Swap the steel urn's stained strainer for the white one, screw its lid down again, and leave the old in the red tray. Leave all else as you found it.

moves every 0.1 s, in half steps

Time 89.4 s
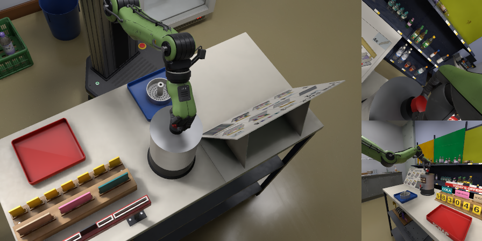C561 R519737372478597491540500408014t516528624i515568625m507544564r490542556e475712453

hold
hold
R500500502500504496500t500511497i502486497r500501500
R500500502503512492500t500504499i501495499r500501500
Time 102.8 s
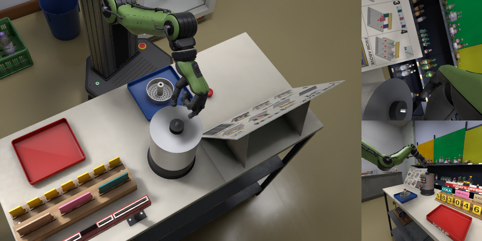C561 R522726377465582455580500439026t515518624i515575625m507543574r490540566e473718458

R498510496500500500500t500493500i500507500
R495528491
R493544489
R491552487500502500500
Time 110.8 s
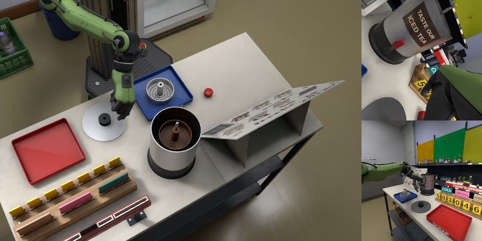C561 R473769399459590484534498406034t514513624i515580626m506544574r490540566e422728474

R522450470507558479500
R519450472505560476500
R519450474501560474500
R519450474497558471500
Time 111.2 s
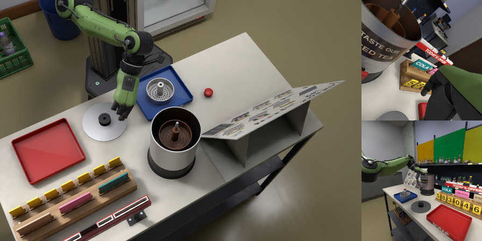C561 R478759393474596501490499400034t514513624i515580626m506544574r490540566e436727466

R519450472496558469500
R519448472492558469500
R523444473486556466500
R532438471480550463500
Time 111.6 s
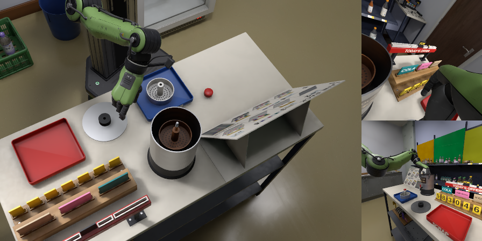C561 R484747387499600500450499413034t514513624i515580626m506544574r490540566e445723460

R538430468475542459500
R548424465471530458500
R557424464470516460500
R566432465474500467500
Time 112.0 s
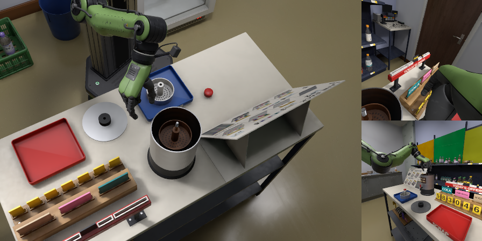C561 R496732379526594478435500424034t514513624i515580626m506544574r490540566e451719456

R578442467479488473500
R586460470486478482500
R590482474493472491500
R573510480498476498500
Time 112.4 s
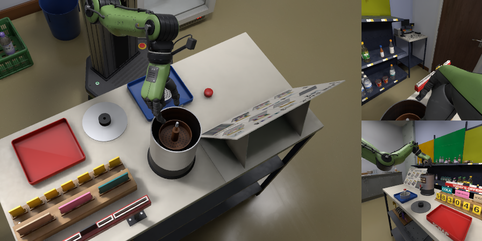C561 R514725373540588476448500414034t514513624i515580626m506544574r490540566e461717454

R544534489498484500500
R516538498498492500500
R502522500
hold
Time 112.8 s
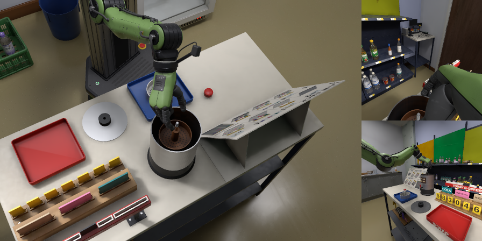C561 R518730372541588478453500412034t514513624i515580626m506544574r490540566e464718456

hold
R502500502
R502514502500500500500t501505500i500495500
R500536502500498500500
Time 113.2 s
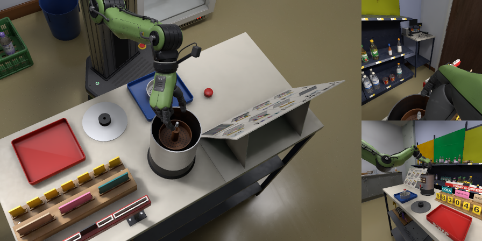C561 R518732372542588478453500412031t515515624i515578626m506544574r490540566e464719456

R500556502500496500500i500495500
R502564500500496500500t500504500i500496500
R502564500500496500500t500504500i500495499
R500556500500496500500t500502500i500498500
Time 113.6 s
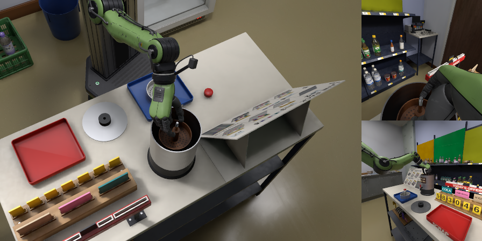C561 R518746372542588480456500410023t515520624i515573625m506544574r490540566e462722459

R500546502500496500500t500503499i500495499
R500532502t501510498i501489498m501500497r500500497
R500520500500498500500t500499500i500501500m500500501r500500501
Ri499505501r500500501
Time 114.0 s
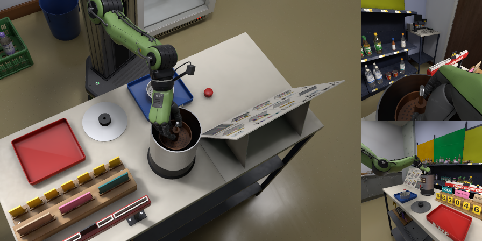C561 R518752372543588480458500409018t516524623i516569625m506544573r490540565e461724461

Rt499495501m500500502
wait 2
Rt500509500i500492500
Rt500512500i500488500
Rt500503500i500496500
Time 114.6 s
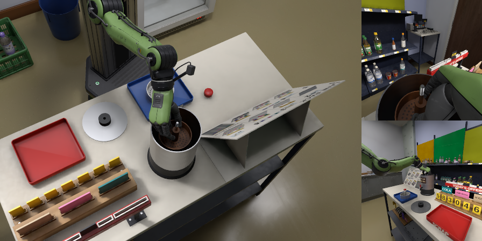C561 R518752372543588480458500409013t515528624i515566626m506544574r490540566e461724461

Rt501506499i501494498m500500499r500500499
Rt501512497i502488496m500500497r500500497
Rt502519494i503482494
Rm500500497r500500497
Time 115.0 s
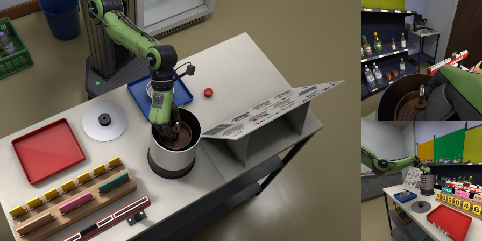C561 R518752372543588480458500409007t515531624i516562624m506544572r490540564e461724461

Rt502516495m500500497r500500497
R500486502m500500497
R500464502500504500500m500500497r500500497
R500444500m500500497
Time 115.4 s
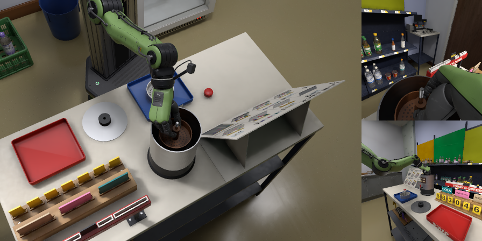C561 R518749372543588480457500410006t515532624i516562625m506544568r490540560e461724460

R500438500500504500500m500500497r500501497
R500436502500504500500
R500438502500504500500m500500497r500501498
R500436500500504500500
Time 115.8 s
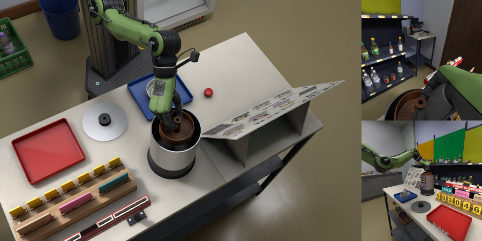C561 R518735372542588478454500411006t515532624i516562625m507544565r490541557e463720457

R500438500
R500438500500504500500m500501499r500501499
R498438500
R478446495500510500500
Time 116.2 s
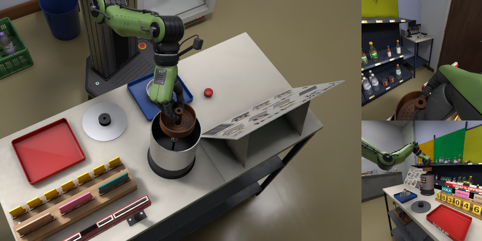C561 R518722372541588477452500413007t515532624i516562625m507545563r490542556e465715454

R447458488500520500500
R418478482500528500500
R400494478500534500500
R392508475502540500500
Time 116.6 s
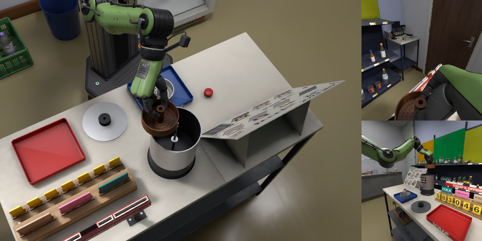C561 R503717368536588470436500423007t515532624i516562625m507545563r490542556e458712450

R392516475502542500500
R391522481500542500500
R393530487500542502500
R392538493500544502500
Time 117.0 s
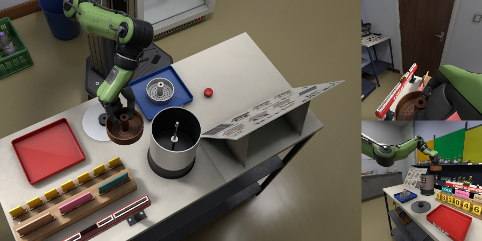C561 R480722364526588461416501446007t515532624i516562625m507545563r490542556e446710449

R396544498500544500500
R399550502500544500500t504516495r500501500
R404556509500544502500
R408560513500546502500
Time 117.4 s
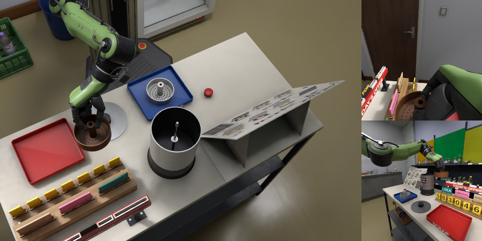C561 R458732363511588454403500476007t516532624i516562625m507545563r490543556e437709451

R409562518500546500500
R413566520500546500500
R415570522500546500500
R419572521500544500500
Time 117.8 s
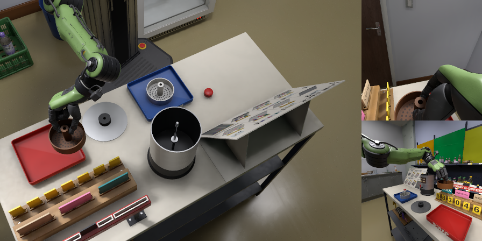C561 R438747367495588453401500511007t516532624i516562625m507545563r490543556e433711453

R421576521502540500500
R423578519502534500500
R429580518500524500500
R446574516
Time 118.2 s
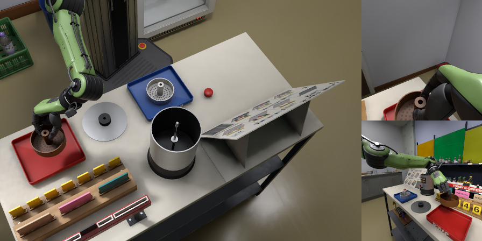C561 R422764371484588456406500535007t516532624i516562625m507545563r490543556e434712453

R467566510500498500500
R485544506500492500500
R496520504
hold
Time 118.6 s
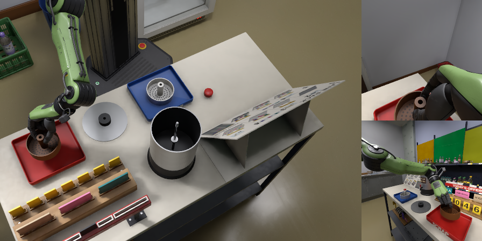C561 R417774372484588456406500533007t516532624i516562625m507545563r490543556e434714455

hold
Rt501516495
hold
R502514502500494500500
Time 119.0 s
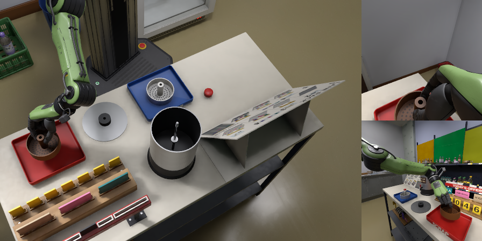C561 R417774372485589456406500533007t516532624i516562625m507545563r490543556e434714455

R501538506500484500500
R501552510502478500500
R501548508502478500500
R502538504500480500500
